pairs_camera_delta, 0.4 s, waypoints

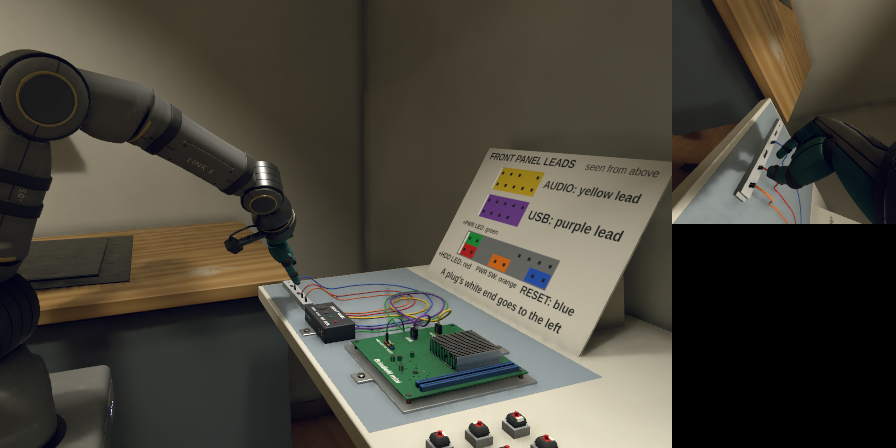R -75 94 931, 39 87 29, -23 -21 95, 6, tips 12 26 104, 13 53 105, 5 37 62. Base. Camera 1108, -2 -98 -20

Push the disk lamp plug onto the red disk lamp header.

position x=+8 y=+18 z=+7 grip=+1 thumb thumb_x=+0 thumb_y=+0 thumb_z=+0 index index_x=+0 index_y=+1 index_z=+0 middle middle_x=+0 middle_y=+0 middle_z=-1 | base forward=+0 left=+0 turn_left=+0.0
